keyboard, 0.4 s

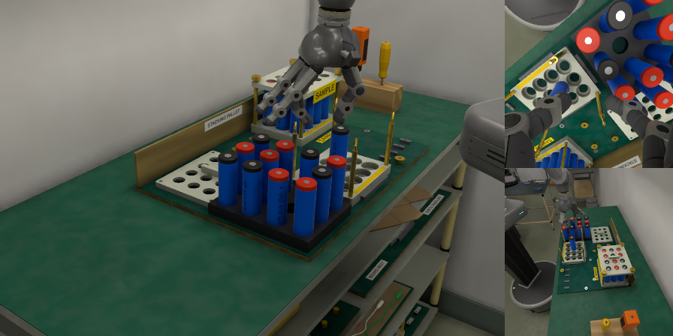R 146 422 1066, -3 100 -1, -96 -3 -27, 44, tips 0 -35 175, 30 119 162, 0 32 178, -30 119 162. Base. Camera 623, 1 45 89, 100 -2 0

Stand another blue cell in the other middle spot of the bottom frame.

> a48 s71 index 0 1 -2 ring 0 1 -1
